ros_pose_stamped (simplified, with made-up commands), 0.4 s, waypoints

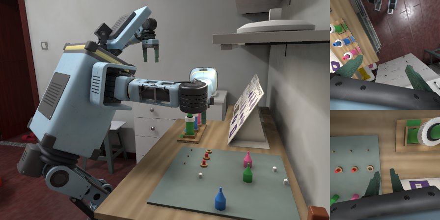R 437 -374 138, 1 0 -100, 69 72 1, 26. L 484 120 403, 0 0 -100, 0 100 0, 110. Base. Camera -384 -1179 476, 58 78 -24, 80 -60 -3
right_pose: {position: {x: 0.4370, y: -0.3744, z: 0.1385}, orientation: {x: 0.371, y: 0.929, z: 0.002, w: 0.004}}
right_gripper: {position: 0.0260}
left_pose: {position: {x: 0.4841, y: 0.1196, z: 0.4025}, orientation: {x: 0.001, y: -1.000, z: 0.001, w: 0.000}}
left_gripper: {position: 0.1100}
base: {forward: 0.0000, left: 0.0000, turn_left: 0.000}

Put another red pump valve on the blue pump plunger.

right_pose: {position: {x: 0.3517, y: -0.4756, z: 0.0909}, orientation: {x: 0.372, y: 0.928, z: 0.001, w: 0.001}}
left_pose: {position: {x: 0.4840, y: 0.1196, z: 0.4026}, orientation: {x: 0.001, y: -1.000, z: 0.000, w: 0.000}}
base: {forward: 0.0000, left: 0.0001, turn_left: 0.000}
